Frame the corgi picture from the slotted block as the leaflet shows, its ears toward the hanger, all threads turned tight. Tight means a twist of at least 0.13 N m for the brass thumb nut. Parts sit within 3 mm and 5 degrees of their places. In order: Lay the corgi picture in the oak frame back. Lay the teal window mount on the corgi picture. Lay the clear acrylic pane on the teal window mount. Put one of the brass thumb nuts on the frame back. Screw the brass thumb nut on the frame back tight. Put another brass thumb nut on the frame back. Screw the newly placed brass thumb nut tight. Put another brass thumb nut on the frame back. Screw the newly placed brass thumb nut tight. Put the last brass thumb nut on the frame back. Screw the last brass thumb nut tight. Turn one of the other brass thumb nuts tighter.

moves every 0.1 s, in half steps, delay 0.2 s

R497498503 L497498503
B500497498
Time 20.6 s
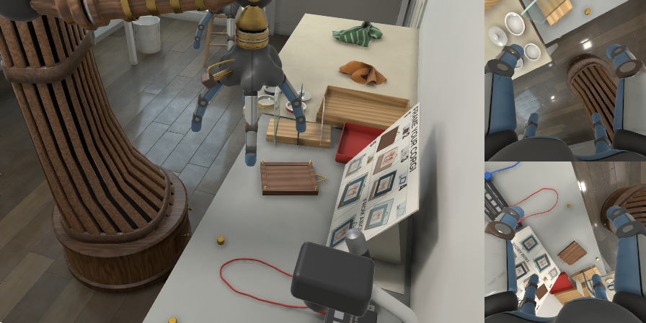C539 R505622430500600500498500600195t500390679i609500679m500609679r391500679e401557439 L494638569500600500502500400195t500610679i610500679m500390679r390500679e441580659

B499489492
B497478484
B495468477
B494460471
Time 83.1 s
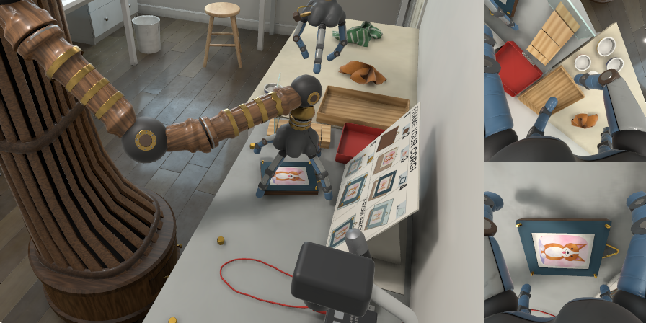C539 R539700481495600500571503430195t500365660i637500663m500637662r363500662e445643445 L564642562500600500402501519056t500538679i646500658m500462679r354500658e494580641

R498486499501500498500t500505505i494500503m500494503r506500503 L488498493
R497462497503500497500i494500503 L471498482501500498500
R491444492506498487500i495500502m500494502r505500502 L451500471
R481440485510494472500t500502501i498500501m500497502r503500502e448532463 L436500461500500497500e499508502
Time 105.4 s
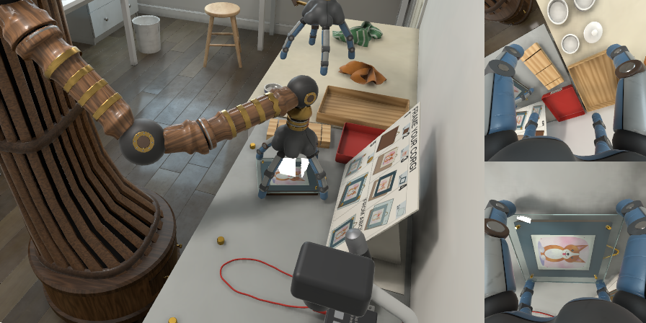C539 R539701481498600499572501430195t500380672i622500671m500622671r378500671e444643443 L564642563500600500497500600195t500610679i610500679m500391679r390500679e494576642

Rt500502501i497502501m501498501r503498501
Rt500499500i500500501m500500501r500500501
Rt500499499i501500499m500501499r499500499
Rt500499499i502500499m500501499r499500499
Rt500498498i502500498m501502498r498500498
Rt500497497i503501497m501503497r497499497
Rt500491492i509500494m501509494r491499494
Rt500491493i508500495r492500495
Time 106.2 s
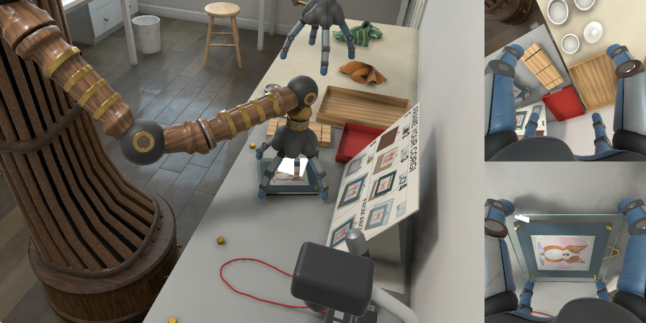C539 R539701481498600499572501430195t500377671i625499670m499624670r375500669e444643443 L564642563500600500497500600195t500610679i610500679m500391679r390500679e494576642

hold
hold
hold
hold
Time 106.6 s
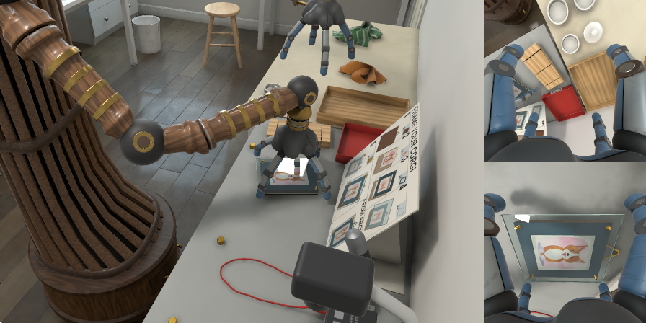C539 R539701481498600499572501430195t500367662i632500664m500633664r367500664e444643443 L564642563500600500497500600195t500610679i610500679m500391679r390500679e494576642

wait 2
R497490497 L492504488496496499500t500494500i494500500m500505500r506500500
R497476497 L481514472487488500500t500489500i489500500m500511500r512500500
R497466495 L471528453477478502500t500489500i489500500m500511500r511500500
R493462489502498501500 L462538436466470503500t500492499i490500499m500510499r510500499
R489462478502494501500t500505505i494500504m500494503r506500504 L453548421459464506500t500494499i490500499m500510499r511500499e473590517
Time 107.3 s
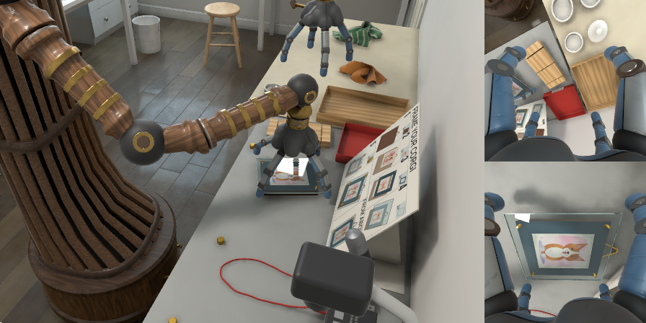C539 R539699481498600499572501430195t500367662i632500664m500633664r367500664e444643443 L562644560501600496493504600187t500603679i603500680m500397680r397500679e494579643

R485462465500492500500t500511509i488500508m500489507r512500508 L448554412454460509500t500495500i489500500m500511500r511500500e465604515
R480470455500488500500t500512509i488500508m500488508r512500508 L446556407453462513500t500494500i488500500m500512500r512500500e458616507
R477482445502486501500t500512508i490500507m500488508r510500506 L448554412453464516500t500492500i488500500m500512500r513500500e453616501
R475492441502486501500t500509506i489500507m500488508r511500507 L452550420458468517500t500492500i488500500m500512500r512500500
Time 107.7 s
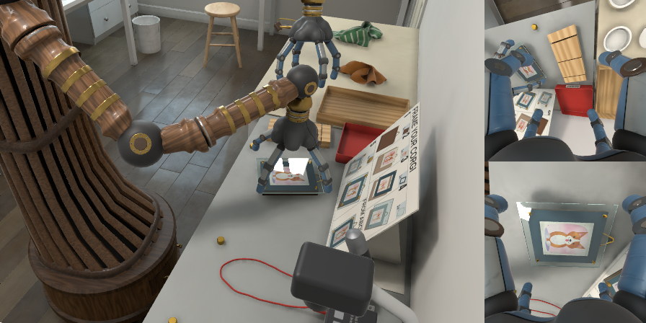C539 R537690475499600499575501434195t500375669i625500670m500626669r375500669e442642437 L552656540501593464463534587161t500593679i588500679m500412679r413500679e486603647

R474494437500486500500t500508505i488500506m500488506r511500506 L457546429462472518500t500491500i488500500m500512500r512500500
R472496439499484502500t500507504i487500504m500488504r511500505e476498463 L464540437466478516500t500491500i488500500m500512500r512500500
R474496437499484502500t500507502i489500502m500489502r511500502e477494461 L469534446470482514500t500491500i488500500m500512500r512500500
R474496437500484500500t500507501i489500501m500490501r510500501 L473528457476484514500t500491500i488500500m500512500r512500500
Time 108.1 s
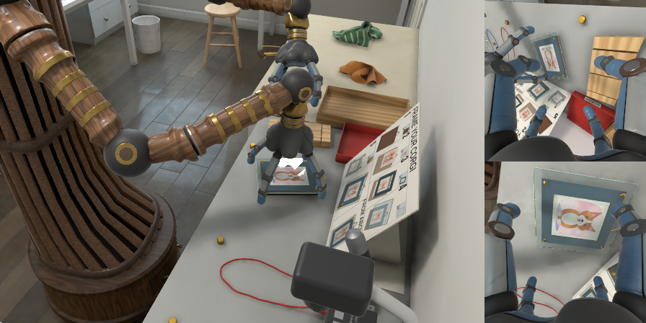C539 R532689462499600500582501443195t500387677i611500678m500611678r388500677e435643429 L543666522501579439440549563134t500582679i573500679m500428679r428500679e475625645

R474498437502484501500t500506500i488500500m500488500r512500500 L477524465481488510500t500491500i488500500m500512500r512500500
R474498437500484500500t500506500i488500500m500488500r512500500 L483514476487492507500t500489500i488500500m500512500r512500500
R475496439500486500500t500508500i489500500m500488500r512500500e477484453 L493506489t500488500i488500500m500512500r512500500
R475496439500486500500t500510500i488500500m500488500r512500500e478466435 Lt500488500i488500500m500512500r512500500
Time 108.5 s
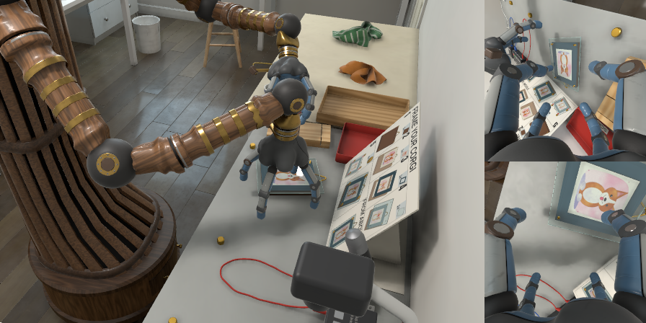C539 R526688449499600500589501454180t500397679i595500679m500596679r403500679e428644422 L538672513501568427430553548108t500570679i558500679m500442679r443500679e468636642

R474496437499484502500t500510500i488500500m500488500r512500500e477460433 Lt500488500i488500500m500512500r512500500
R472496439502484501500t500509500i488500500m500488500r512500500e476472450 L497498500t500488500i488500500m500512500r512500500
R472496439502484501500t500509500i488500500m500488500r512500500e474486466 Lt500488500i487500500m500513500r512500500
R474496440500484500500t500509500i488500500m500488500r512500500e473492473 Lt500488500i487500500m500513500r512500500
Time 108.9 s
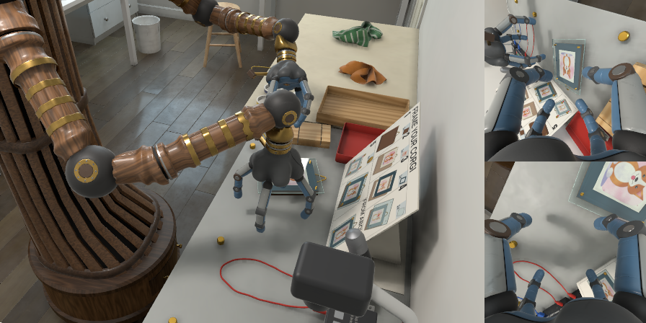C539 R522688437499600499593501463155t500408679i582500679m500583679r416500679e424639411 L538672512501567426429553546081t500556679i545500679m500455679r456500679e467637642

R475498439500486500500t500510500i488500500m500488500r512500500e475492474 Lt500488500i487500500m500513500r513500500
R474496437500486500500t500510500i488500500m500488500r512500500e475490474 Lt500488500i494500499m500506499r506500499
R472496439500484500500t500510500i488500500m500488500r512500500e475488474 Lt500488500i494500499m500506499r506500499
R474496440500484500500t500510500i488500500m500488500r512500500 Lt500488500
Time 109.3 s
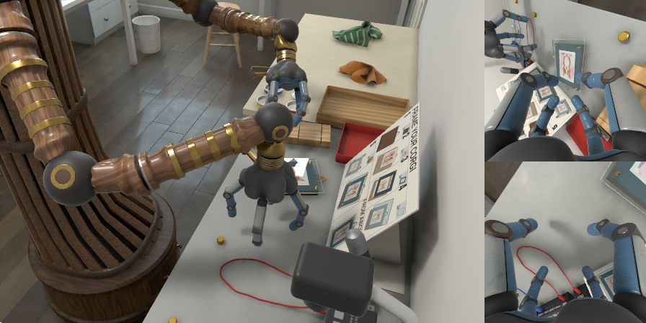C539 R516688422499600500597501476125t500421679i566500679m500566679r433500679e414637402 L537672512501567426429553546046t500538679i528500679m500472680r472500679e467637642

R474496440500484500500t500511500i488500500m500488500r512500500 Lt500499499i494500499m500506499r506500499
R474496440500484500500t500512500i488500500m500488500r512500500 Lt500499500i499500500m500501500r501500500
R474496440500486500500t500512500i488500500m500488500r512500500 Lt500499500
R477496440500486500500t500512500i488500500m500488500r512500500 Lt500494499i497500498m500504498r503500498
